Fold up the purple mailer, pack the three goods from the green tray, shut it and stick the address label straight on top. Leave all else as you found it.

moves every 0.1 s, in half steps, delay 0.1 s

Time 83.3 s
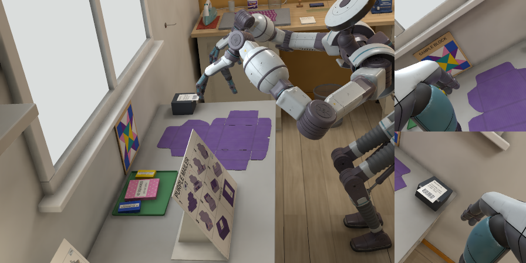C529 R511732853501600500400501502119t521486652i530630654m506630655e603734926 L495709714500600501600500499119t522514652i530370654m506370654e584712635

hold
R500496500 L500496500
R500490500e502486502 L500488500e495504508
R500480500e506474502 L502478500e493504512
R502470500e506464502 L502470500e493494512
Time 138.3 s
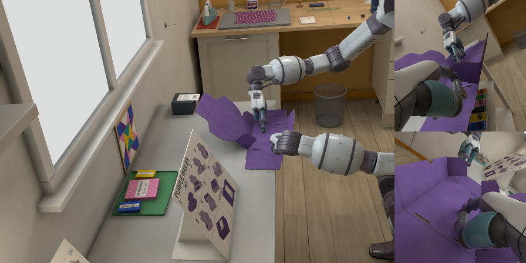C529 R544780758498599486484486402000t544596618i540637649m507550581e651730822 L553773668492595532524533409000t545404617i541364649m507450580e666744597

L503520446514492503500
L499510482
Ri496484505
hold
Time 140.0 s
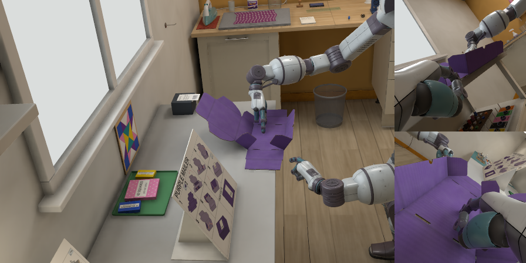C529 R544780758498599486483486402000t544596618i540636650m507550581e651730822 L569794657465571561535570438000t545404617i541364649m507450580e701757616

L463518522
L459504522
Ri496484505 L459498522
L463494518
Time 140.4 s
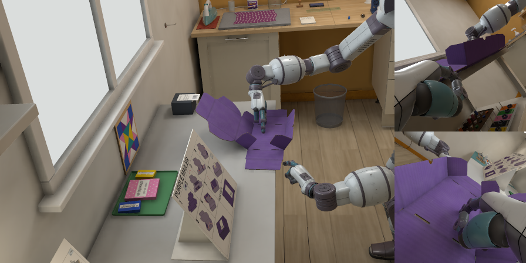C529 R544780758498599486484486402000t544596618i540636650m507550581e651730822 L562799662465571562535571439000t545404617i541364649m507450580e694758620

L476488511
L490478506i499500501
L496472502
L494470502i499498500
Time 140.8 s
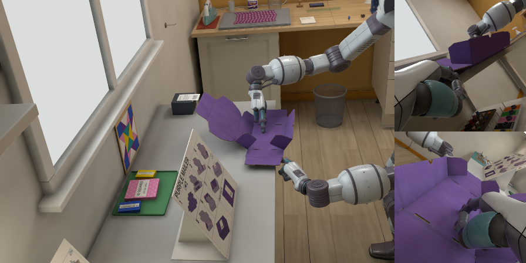C529 R544780758498599486484486402000t544596618i540636650m507550581e651730822 L557796665465571561535571438000t545404617i541365650m507450580e690758620

L490466506498502500500
L487462513496504498500
L485458515490508494500
L483458519486512491500i500497498
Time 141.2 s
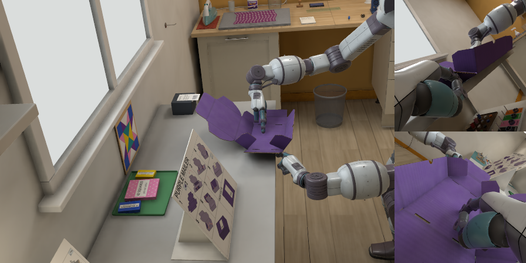C529 R544780758498599486483486402000t544596618i540636650m507550581e651730822 L556789666466572561534569437000t545404617i540366651m507450580e689757618

L481460521481512489500i500496498
L481462523477510489500
Ri497484504 L479462525477508489500
L477466529479504489500i501495498
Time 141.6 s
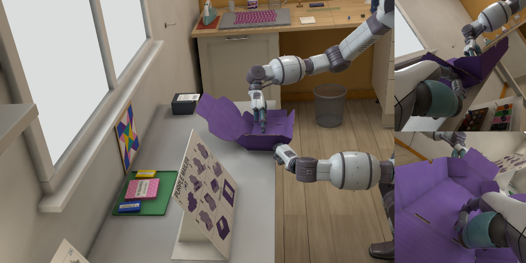C529 R544779758498599486483486402000t544596618i540636650m507550581e651730822 L553780670476582552533558425000t545404617i539366650m507450580e681753609

L476472533482502491500
L474476535482500493500
L476482537484500493500i501495498
L480488539486500495500
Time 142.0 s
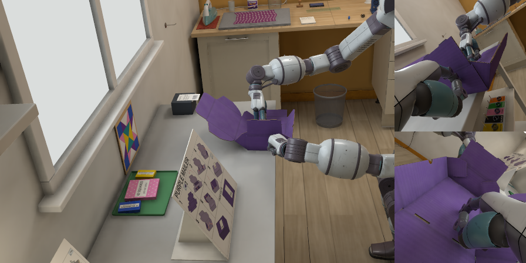C529 R544780758498599486483486402000t544596618i540636649m507550581e651730822 L549774675483590540535544417000t545404617i539365650m507450580e670750605

L486496541490500496500
L492502538492500496500i502495498
L495504526
Ri497484505 L496504506
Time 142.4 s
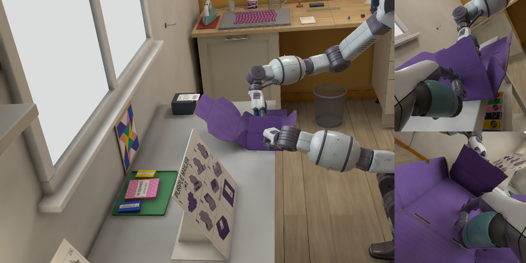C529 R544780758498599486483486402000t544596618i540636649m507550581e651730822 L546772682486593533536536414000t545404617i539365650m507450580e663749607

L501510474506500502500i502494497
L503514444512500505500i503494498
Ri496484505 L507520426510498506500
L508522422506496502500i501499500
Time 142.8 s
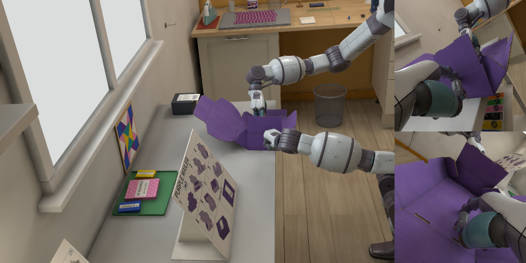C529 R544780758498599486483485403000t544596618i540636649m507550581e651730822 L546772680485592535536538415000t545404617i540360648m507450580e666749605

L518524421504494502500e547498478
Ri497485505 L526520421506492502500i499504501
L531506426504490502500i498505502
L527480431498488500500
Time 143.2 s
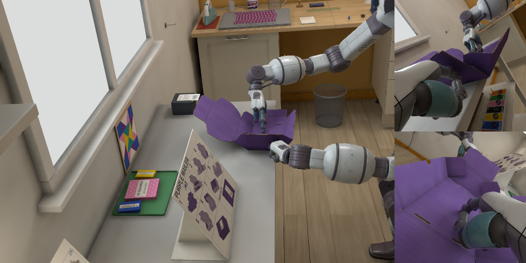C529 R544780758498599486483486402000t544596618i540636650m507550581e651730822 L550776661481589540539545419000t545404617i542360648m507450580e676748600

L520444449492488494500i499502501
L510414465486490491500
Ri497486504 L505398474483490489500
L503404478483492489500e476462449
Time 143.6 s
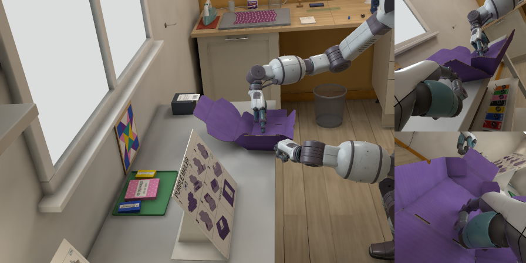C529 R544779758498599486483486402000t544596618i540635650m507550581e651730822 L555765649480592534546540421000t545404617i540364650m507450580e683743590

L501442488490496492500
L498482496
Ri497486504
hold
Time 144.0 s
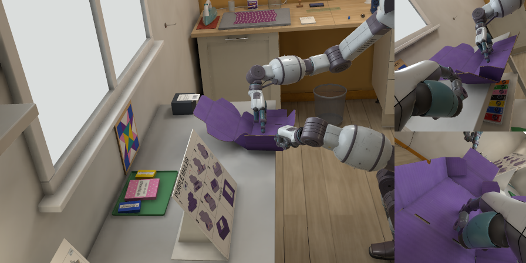C529 R544780758498599486483485403000t544596618i540636650m507550581e651730822 L556752646483595526551531420000t545404617i540364650m507450580e679738583

hold
Ri497487504
R500510506 L495490526496492496500
R500484506 L489468571490478492500
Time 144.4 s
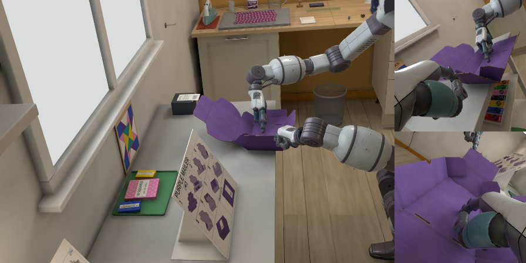C529 R544779758498599486483486402000t544596618i540636650m507550581e651730822 L556752646484595526552531420000t545404617i540364650m507450580e679738583

R513462523510508500500i498487504 L487456607485470489500e446518541
R534448552506516500500 L494464622485468489500e437530565
R556452576500524502500i502508498 L504480626487470489500e438536581
R568462585496528502500i503511497 L512494626487472489500e442538591
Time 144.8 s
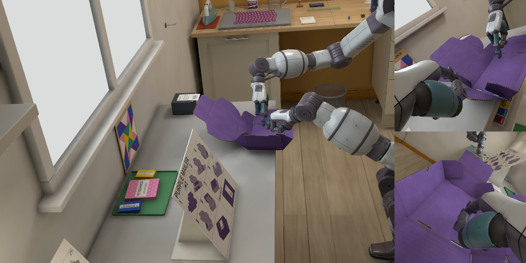C529 R548771765497599490475490404000t544596618i537623654m507550580e655728829 L554745667488598514570518431000t545404617i540364650m507450580e669741591

R568472591492532502500i503511496 L510506624487474489500e445536601
R563486597490538502500i501506498 L508524620489478488500e453534606
R561504601490544502500 L505548612489482486500
R559514603490550504500 L503568600489486486500
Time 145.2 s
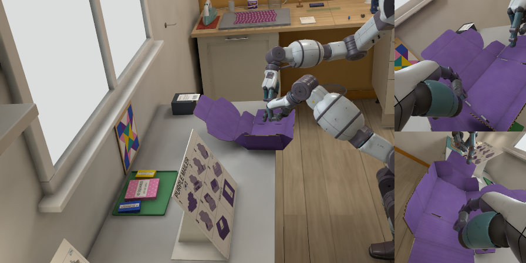C529 R560765782492599487455485412000t544596618i540635650m507550580e679725844 L556746690494600505581508442000t545404617i540364650m507450580e657749611

R546510580492540504500 L502574578492490490500
R524508539496520502500 L502576550496494492500
L501572526498498496500
L498568510
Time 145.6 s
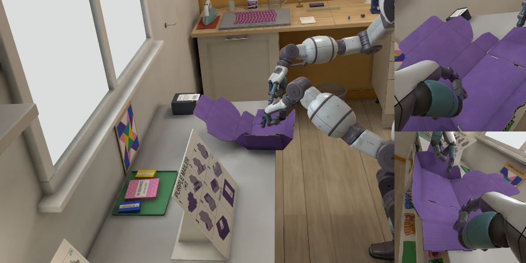C529 R569767798486598484434479428000t544596618i540636650m507550580e700722851 L557762707503600499586497449000t545404617i540364650m507450580e655754626

L500562506
L504556504
L504546504
L502534500
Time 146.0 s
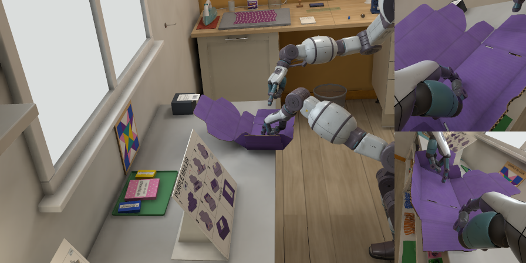C529 R568767798486598485434479428000t544596618i540636650m507550580e700722851 L557773708504600498586496449000t545404617i540364650m507450580e659755627

L500524500
L500528498
L500530498
hold
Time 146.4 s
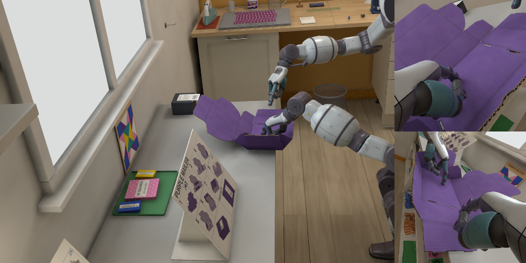C529 R569767798486598485434479428000t544596618i540636650m507550580e700722851 L557777709500600501586500449000t545404617i540362649m507450580e662756626

Li500503501
hold
hold
Li500504502
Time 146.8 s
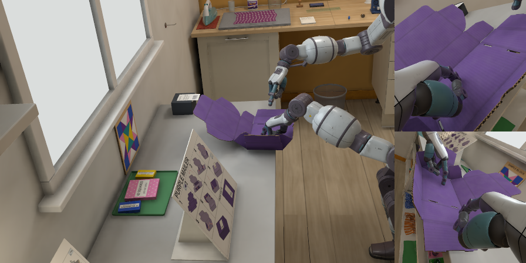C529 R569767798486598485434479428000t544596618i540636650m507550580e700722851 L557778709499600502586502449000t545404617i541362648m507450580e664756626

hold
R496504502 Li499505502
Li499505502
Li499506502
hold
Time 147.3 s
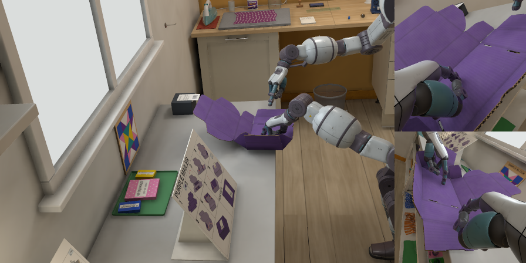C529 R569767798486598485434479428000t544596618i540636650m507550580e700722851 L557778709499600503586502449000t545404617i540362649m507450580e664756626

Li499506503
R488504505500498500500
R453522524494484504500 Li499506503
R416540542486470509500
R398546547484466509500
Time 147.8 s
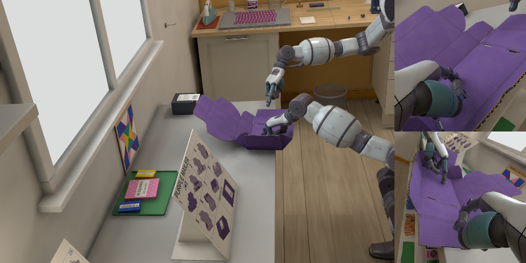C529 R563770801485597481440476423000t544596618i540636650m507550580e696723850 L557778709499600502586502449000t545404617i540362649m507450580e664756626

R398540541486470509500
R407530526492482506500
R416524512498492502500
R422520506
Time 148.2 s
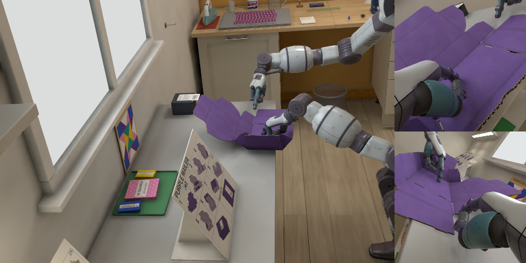C529 R543777808484594468457465417000t544596618i540636650m507550580e671727839 L557777709499600503586503449000t545404617i540363650m507450580e664756626

R428520499
R449518480 Li500506502
R470512459
R488510449
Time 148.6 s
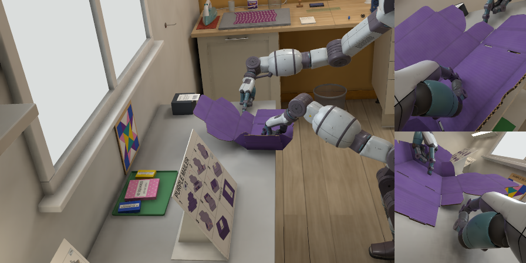C529 R531781805485594469457465417000t544596618i540636650m507550580e655726831 L557777709499600503586503449000t545404617i540363650m507450580e664756626

R496508450 Li499506502
R510508467i500501499 Li499507502
R523504483i501501499
R528488493
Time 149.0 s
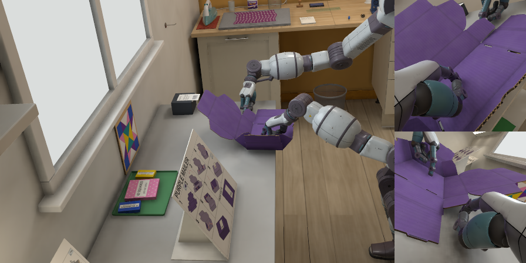C529 R532782797485594470457466416000t544596618i539636650m507550580e656728828 L557778709499600503586503449000t545404617i541363649m507450580e664756626

R528474489i501500500 Li499507502
R521466483e527496523
R519470475
R512472465i501500500 Li499509503
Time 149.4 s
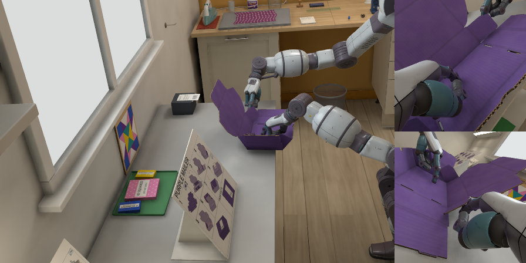C529 R537776793484594470457466416000t544596618i540636650m507550580e663729832 L557778709499600503586502449000t545404617i540363649m507450580e664756626

R508478462
R500484456
R494492454 Li498510504
R488500453
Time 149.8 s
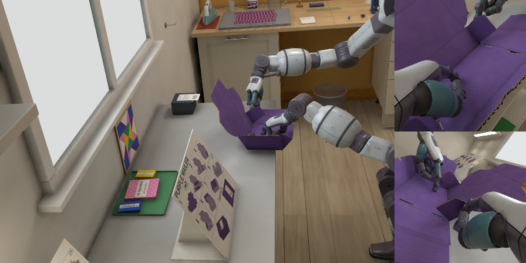C529 R539772786484594470457466416000t544596618i540634650m507550580e665730833 L557778709499600502586502449000t545404617i540363649m507450580e664756626

R484506455i501504498
R480514457i501505498
R476520463i500504498
R477522473i500503499 Li499510504
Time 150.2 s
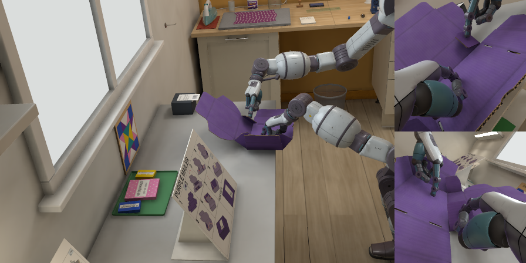C529 R536773776484594469457466416000t544596618i541636649m507550580e662732829 L557778709499600502586502449000t545404617i540363649m507450580e664756626

R479520481
R488514491
Ri499500500
Ri499499501
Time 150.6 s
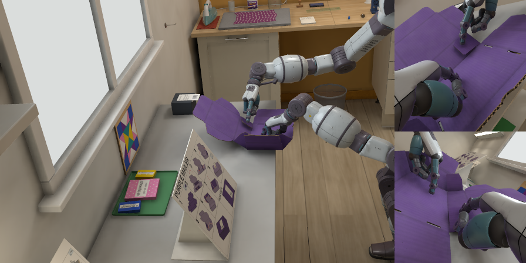C529 R533776772485594469457466416000t544596618i541639648m507550580e659733825 L557777709499600503586503449000t545404617i540364650m507450580e664756626

Ri499498501
R496502500 Li499509503
Ri499497501
hold
hold
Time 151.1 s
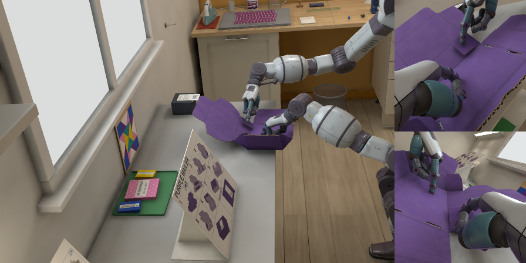C529 R533776772484594469457466416000t544596618i540637649m507550580e659733825 L557777709499600503586503449000t545404617i540364650m507450580e664756626

hold
R498504500i500498501
hold
Li498509502
hold
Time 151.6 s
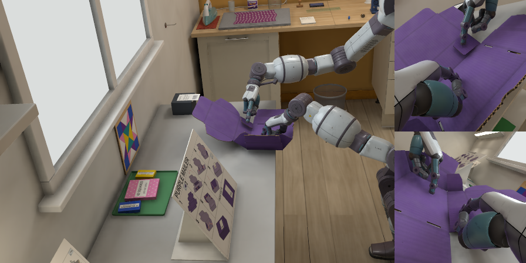C529 R533776772484594470457466416000t544596618i540636650m507550580e659733825 L557777709499600503586503449000t545404617i540364650m507450580e664756626

hold
R515486523i500499500
R532472549 Li499511503
R533474569 Li498511504
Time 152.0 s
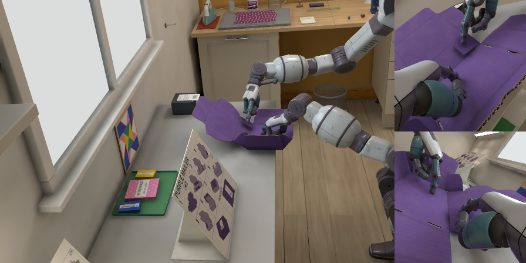C529 R534775773484594469457466416000t544596618i540635650m507550580e660733826 L557778709499600503586503449000t545404617i540364649m507450580e664756626

R527492573i500501500 Li498512504
R539506568 Li498511504
R561514561
R581518556e580490544 Li499511504
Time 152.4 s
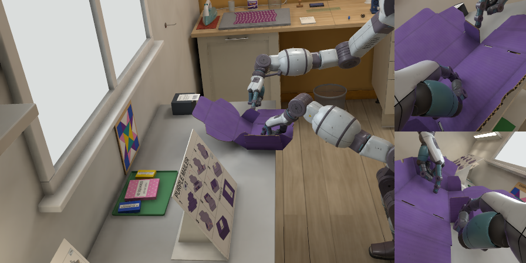C529 R542772788484594470457466417000t544596618i540636650m507550580e669730834 L557777709499600503586502449000t545404617i540364649m507450580e664756626

R589516552
R592516540
R595520524
R598518507
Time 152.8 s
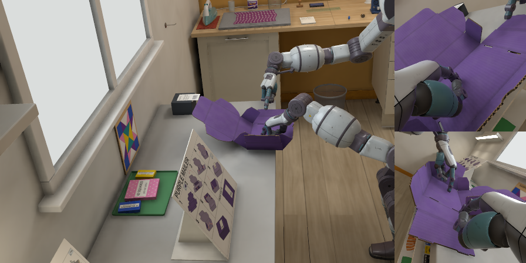C529 R561775798484594470457466416000t544596618i540636650m507550580e687728843 L557777709499600503586503449000t545404617i540364650m507450580e664756626

R602514495
R602514489 Li498511504
R595516486
R571520471e564488509
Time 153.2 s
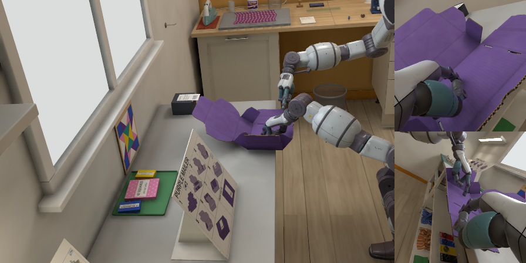C529 R583777798484594470457466416000t544596618i540636650m507550580e709725848 L557777709499600503586503449000t545404617i540364650m507450580e664756626

R542522454
R509524442
R485520443
R472508459
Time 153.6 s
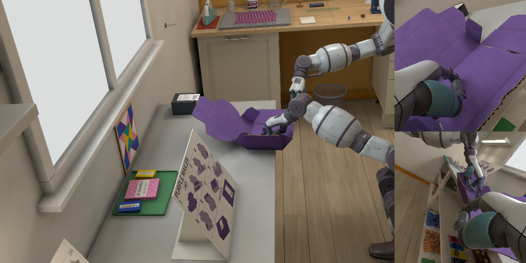C529 R593781790484594470457466416000t544596618i540636650m507550580e718725848 L557777709499600503586502449000t545404617i540364650m507450580e664756626

R465494484
R462482500
R458476508
R456474502i500501499
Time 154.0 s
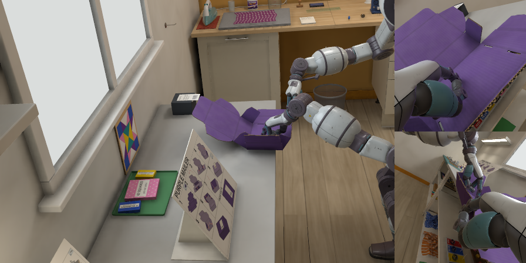C529 R587781784484594470457466416000t544596618i540636650m507550580e711728846 L557777709499600502586502449000t545404617i540364650m507450580e664756626

R458474492 Li499511503
R459476482
R461478474
R466484464 Li499510503
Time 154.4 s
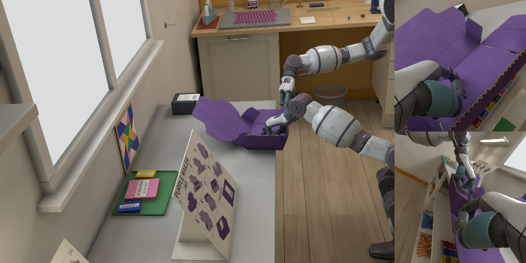C529 R579776784485594470457466416000t544596618i540635650m507550580e703729845 L557777709499600502586503449000t545404617i540364650m507450580e664756626

R474490457i500503499
R484498453
R490504450
R498508450i500504499
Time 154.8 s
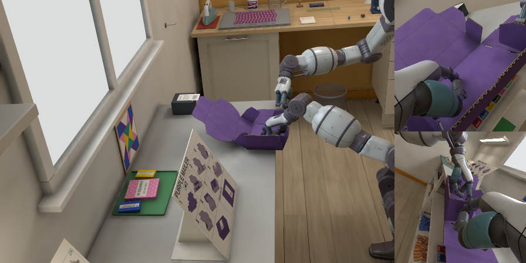C529 R573772776485594470457466416000t544596618i540635650m507550580e697731842 L557777709499600502586503449000t545404617i540364649m507450580e664756626

R506514454
R512518463
R513516471
R507510486 Li498510504
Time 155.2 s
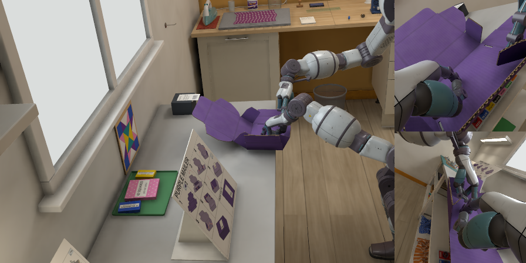C529 R574775765485594470457466416000t544596618i540639649m507550580e696734838 L557777709499600503586503449000t545404617i540364649m507450580e664756626

R500502500
R487492527i501499500
R478482553
R483484567i501498500
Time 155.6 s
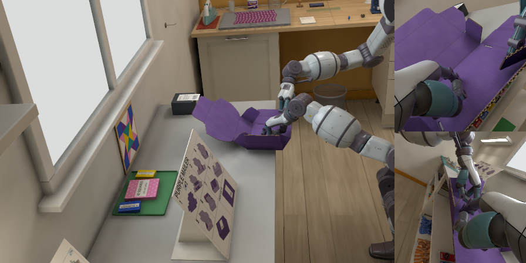C529 R575775765484594470457466416000t544596618i540639649m507550580e697734839 L557777709499600503586503449000t545404617i540364650m507450580e664756626

R497492570500502500500i500498500 Li498510503
R517506573498510502500
R530514577494520504500
R542526578490532506500i500500501
